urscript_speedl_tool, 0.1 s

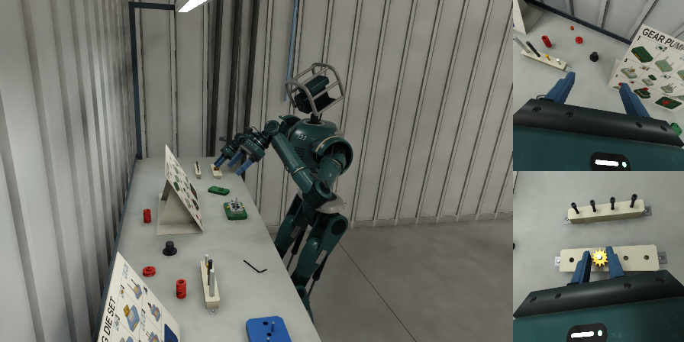R -193 767 2130, -63 73 -25, -37 0 93, 28. L -56 502 1368, -67 68 -28, -38 1 92, 82. Base. Camera 817, 2 35 94, 100 -6 0

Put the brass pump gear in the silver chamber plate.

speedl(in_tool([0.000, 0.000, 0.000, 0.00, 0.00, 0.00]), a=5) # right
rq_move(191) # right
speedl(in_tool([0.000, 0.000, 0.000, 0.00, 0.00, 0.00]), a=5) # left
rq_move(65) # left
set_base([0.000, 0.000, 0.00])
